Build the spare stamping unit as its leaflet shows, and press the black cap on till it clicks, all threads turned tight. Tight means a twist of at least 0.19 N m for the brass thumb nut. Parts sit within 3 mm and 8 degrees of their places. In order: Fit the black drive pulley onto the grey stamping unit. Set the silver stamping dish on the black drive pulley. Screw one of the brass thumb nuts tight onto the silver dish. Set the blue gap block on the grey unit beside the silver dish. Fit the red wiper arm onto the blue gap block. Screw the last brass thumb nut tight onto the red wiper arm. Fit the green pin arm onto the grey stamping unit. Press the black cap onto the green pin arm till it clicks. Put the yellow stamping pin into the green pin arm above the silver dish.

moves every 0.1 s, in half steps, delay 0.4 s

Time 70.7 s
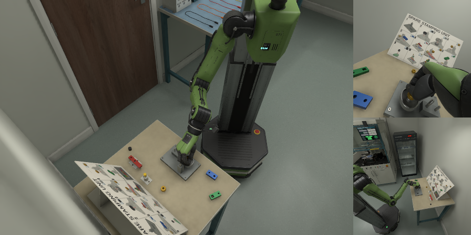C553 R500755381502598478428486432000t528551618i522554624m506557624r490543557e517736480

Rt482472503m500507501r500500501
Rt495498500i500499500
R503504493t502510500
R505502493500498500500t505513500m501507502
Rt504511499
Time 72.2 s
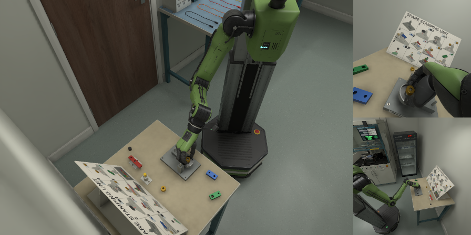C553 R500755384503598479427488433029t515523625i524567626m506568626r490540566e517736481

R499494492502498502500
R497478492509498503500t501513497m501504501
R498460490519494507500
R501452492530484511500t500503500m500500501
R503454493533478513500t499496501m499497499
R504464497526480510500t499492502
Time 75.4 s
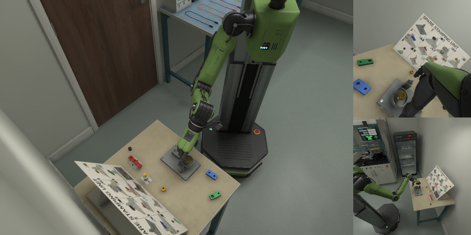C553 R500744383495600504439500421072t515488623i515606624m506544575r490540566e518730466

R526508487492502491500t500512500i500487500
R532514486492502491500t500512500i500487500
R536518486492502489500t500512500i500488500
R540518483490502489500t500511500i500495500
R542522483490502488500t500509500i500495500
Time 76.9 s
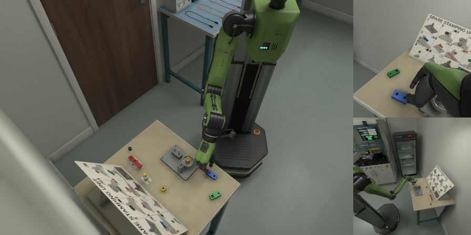C553 R523756372518597486437500423011t516528623i516565624m506543573r490540565e533737467

R506504497498500498500
hold
R500500500
hold
hold
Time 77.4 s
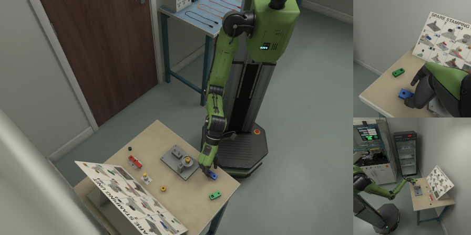C553 R527759371522596483436500423021t515521625i515572625m506543574r490540566e536738468

hold
R500518500
R500534498500498500500t500507499i500497500
R500540498t500508499i500496500
R500532498500498500500
R500520500t500504500i500496500
Rt500498500i500496500
Ri500496500
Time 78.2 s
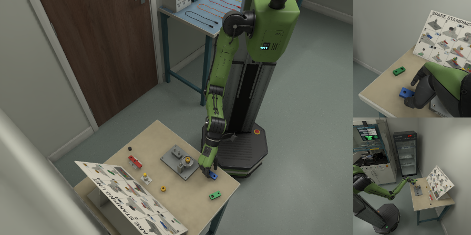C553 R527763370522596483437500422020t515522625i515571625m506543574r490540566e536738469

Ri500496500
Rt500503499i500497499m500500499
Rt500509498i501493498m500500497r500500497
Rt501513497i502489496
Ri501490497m500500497r500500497
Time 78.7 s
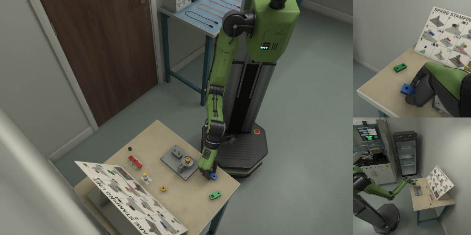C553 R527767370522596483438500422011t515528624i515566625m506543574r490540566e537739470

R500502498500498502500m500500497r500500497
R502500498506486509500m500500497r500500497
R503500495513474518500t500512497m500500497
R503500493516462526500t499509498i501492498m500500497r500501497
R503500495515456530500t499505499i501496499m500500497
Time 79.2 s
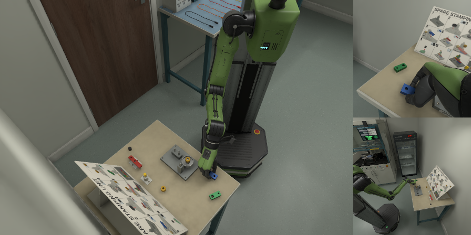C553 R527767370522596483438500422009t516529624i516564625m506544571r490540563e537739470

R506500497511452531500t499504499i501497499m500500497r500501498
R506500499509454531500m500501498r500501499
R506502499506460525500m500501500
R504502499505470519500
R502502500502482512500i500495499m500500501
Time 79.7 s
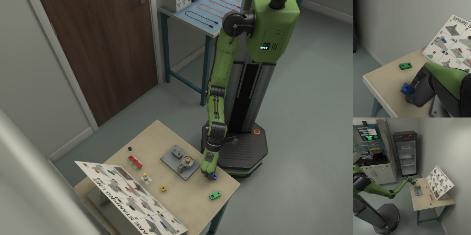C553 R527767370510599495455500411009t516530624i515564625m506544567r490541559e538737465

hold
hold
Ri501496499
Rt500501500i500499500
Rt500499500i500501500
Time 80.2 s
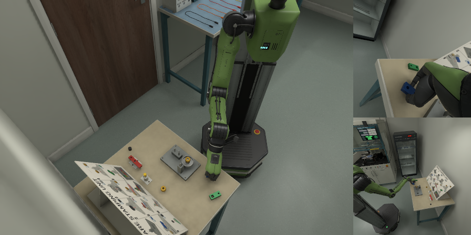C553 R527767370488599502489500401010t516530624i516565625m506545566r490542558e540736464

Rt500498500
Ri500501500
hold
hold
R500502500500504498500m500499508r500498508
R500500498499506496500t500505499i500495499m500499507r500498507
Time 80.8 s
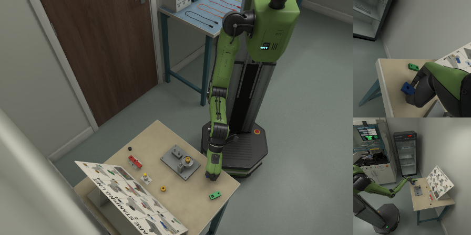C553 R527767370487599501489500401011t515529624i515566625m506544566r490542558e540737464

Rt501512497i502489497m500500503r500500503
Rt501514496i502487496m500500497r500500497
Rt500506499i501494499r500500497
R500500500i500493499m500500497r500500497
Rm500500497r500500497
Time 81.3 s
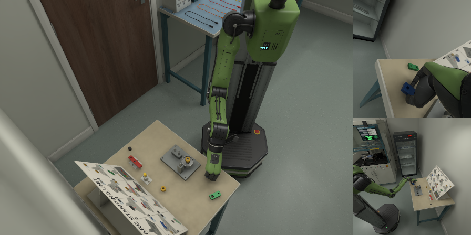C553 R527767370489599501487500401011t515528624i515566625m507543571r490540564e540737464

Rt501508498m500500497
Rt501509498i501492498m500500497r500501497
hold
R498498500m500501498
R492482503502504500500m500501498r500501499
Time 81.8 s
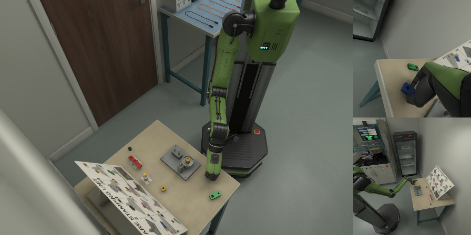C553 R527767370489599501487500401009t515529624i515564625m507543567r490541559e540736464

R485460509500506500500
R469440519500514500500
R451432533500522502500
R434432540500528502500
R428438545500532502500t501511497i502490497m500501500r500501499
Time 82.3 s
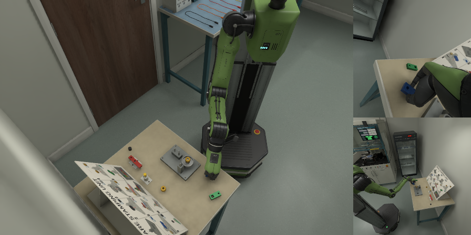C553 R526766370489599502486500401009t515530624i515564625m507544564r490542557e539736464

R426446545500534502500t501513497i502488497
R428454545502536502500t501515496i502486496
R428468545502536502500t501517495i502484495
R430480544502536502500t501514496i502485496
R432500544502534502500t501512496i502487496
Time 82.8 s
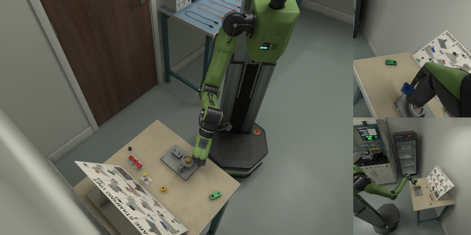C553 R512748379489599504463499407009t515530624i515564625m507545563r490543556e529734465

R436514539500532502500t501507498i501492498
R448524531500524502500
R465522522500516502500t501508498
R484514511
hold
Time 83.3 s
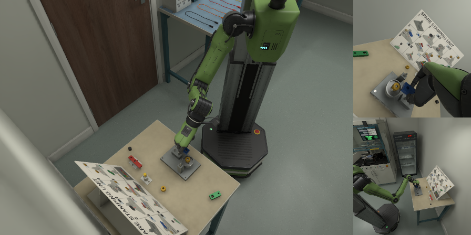C553 R494743391490599509436500423009t515531624i515564625m507545563r490543555e515730470

R500500500
hold
hold
hold
hold
hold
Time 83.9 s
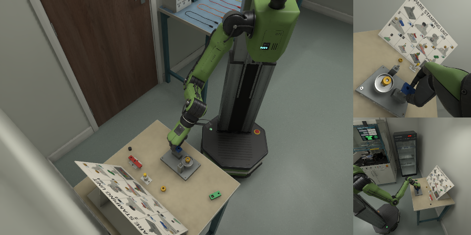C553 R488747395490599510429500430010t515530624i515564625m507545563r490543555e510730475

hold
hold
hold
R502512498502498500500
R502522498502496500500
R502520498
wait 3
R500504500
R500510500
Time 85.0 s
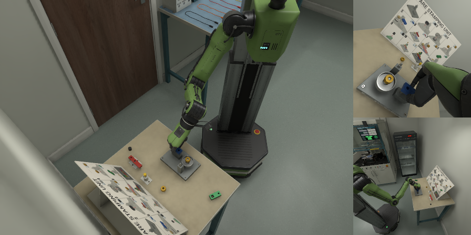C553 R488750394490599510430500428010t515530624i515564625m507545563r490543555e511731476

R500510500
R500506498500498500500
R502502498
R504502499
R502504502
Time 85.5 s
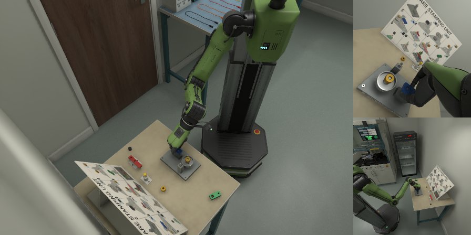C553 R488751394490599510430500428010t515530624i515564625m507545563r490543555e511731476

R503504504t502510498i502491498
R498502502t502508498i501492498
R496502501
R498502498
R499504496
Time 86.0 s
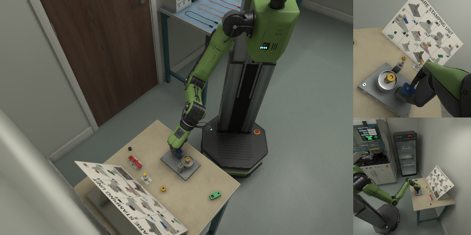C553 R488753394490599510431500428010t514530624i515564625m507545563r490543555e511731477

R502512498500498500500
R502518500500496500500t501509498
R502522500
R502520500500498500500
R502512500
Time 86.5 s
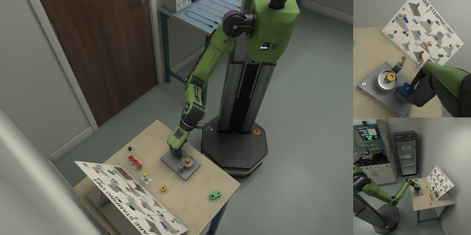C553 R488754394490599510431500428010t515529624i515564625m507545563r490543555e511731477

hold
hold
Rt501504499i501496499
Rt500499500i500499500
Rt500498500i500501500
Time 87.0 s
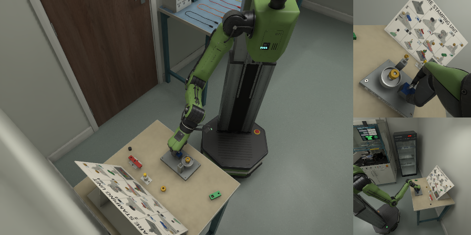C553 R488758394490599510433501426010t514530624i515564625m507545563r490543555e512732479

Rt500497500i500503500
hold
R500500500
Rt501499500m500499504r500498504
Rm500499506r500499505
R500500500r500499505
Rt500499500r500499506
Rm499500502r500499505
Rm499500502r500499504
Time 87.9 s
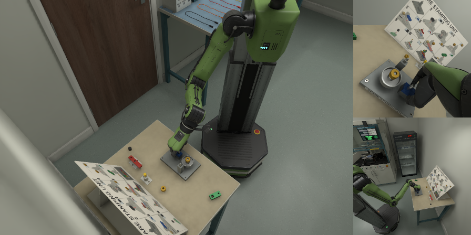C553 R488758394490599510433501426015t514526624i515568625m507545563r490543555e512732479

Rr500499502
R500488500m500500502
R498468500500504500500m500500502
R489444498500510500500i500501500m500500502
R477428496500514502500m500500502
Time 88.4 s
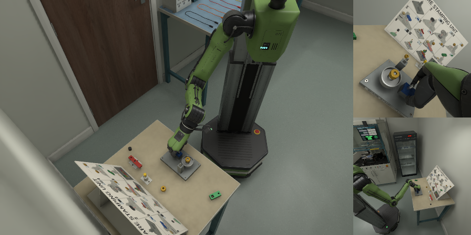C553 R488758394490599510433501426016t515525624i515568625m506544569r490541564e512732479

R464416492502516502500m500500502
R454414490505516503500m500500502
R435434487505514503500i500499500
R416470484507510505500
R408506483507506507500
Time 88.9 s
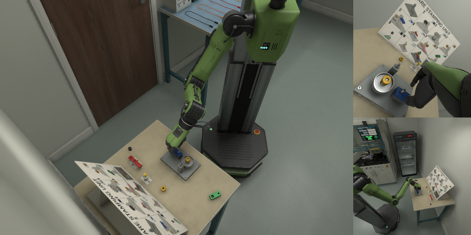C553 R486750394490599510429500429016t515525624i515569625m506544572r490540566e509729474

R408536483507500505500
R412554484505496507500
R414560484505492507500
R418562485505490507500
R425558486505488505500
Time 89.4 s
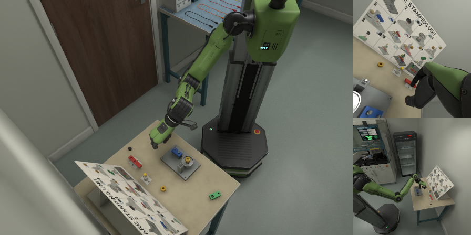C553 R468736390488598517421501439016t515525624i515569625m506544574r490540566e502718464

R439550490503488506500
R456538491501488506500
R475524494
hold
R498502500
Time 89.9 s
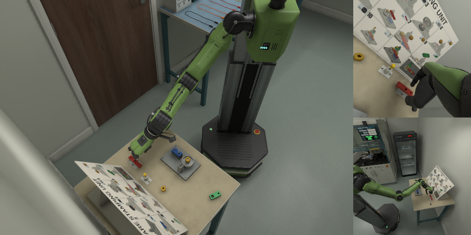C553 R446750387483596522425501434016t515525624i515569625m506544574r490540566e500713461

hold
hold
hold
hold
hold
